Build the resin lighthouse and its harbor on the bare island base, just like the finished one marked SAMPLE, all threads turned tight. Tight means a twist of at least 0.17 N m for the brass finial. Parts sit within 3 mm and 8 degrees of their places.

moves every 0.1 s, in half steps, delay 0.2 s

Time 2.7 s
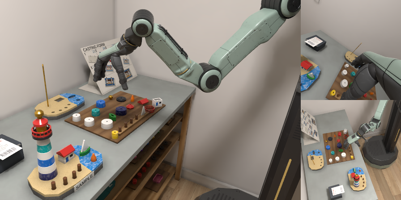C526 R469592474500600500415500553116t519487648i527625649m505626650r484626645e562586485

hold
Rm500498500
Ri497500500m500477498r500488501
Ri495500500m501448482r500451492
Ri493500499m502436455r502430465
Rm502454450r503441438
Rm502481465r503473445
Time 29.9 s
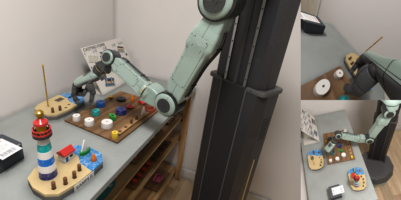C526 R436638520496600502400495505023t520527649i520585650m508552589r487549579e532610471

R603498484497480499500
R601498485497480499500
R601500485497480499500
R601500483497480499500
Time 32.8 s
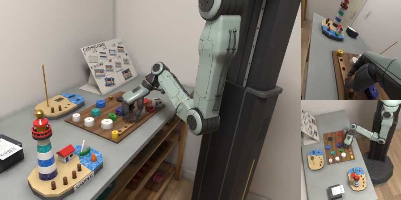C526 R489651509494600498405494469002t520540649i522568651m508552589r487549579e557615450

Rm500500496r500500497
R500496500r500500497
R500492500m500500496r500500497
R500482500
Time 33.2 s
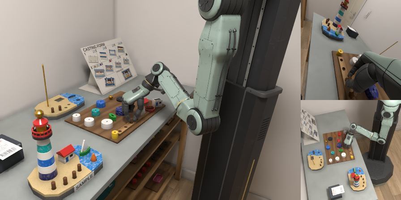C526 R489651509494600498405494469000t519541648i522567650m508552584r487549575e557615450

R498472501m500500496r500501497
R485466505500502500500
R464466508500506500500m500500497r500501497
R438472514500512500500m500501497r500501497
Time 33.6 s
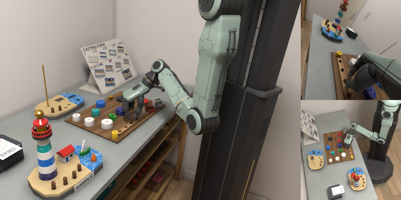C526 R489647510494600498405494469000t519541648i522567650m508553580r487549571e557615451

R417476522500518500500
R406482525498520501500
R401486525499520503500
R401488525501520502500
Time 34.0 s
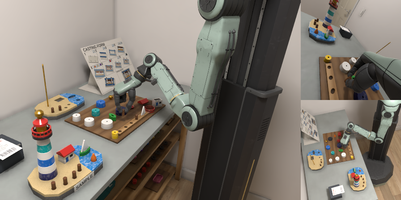C526 R476641513495600499403495478000t519541648i522567650m508554576r487551568e552615458

R402490527501522502500
R400494528501522502500
R400496528501520502500
R401498529502520504500
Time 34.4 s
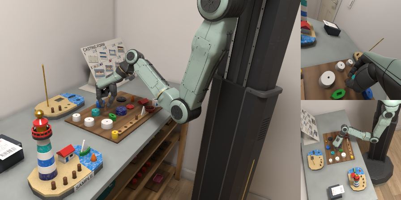C526 R454638519495600499400495494000t519541648i522567650m508554576r487551567e541613467

R401500529502522504500
R401500529501522502500
R403500529503520501500
R409504528503520501500
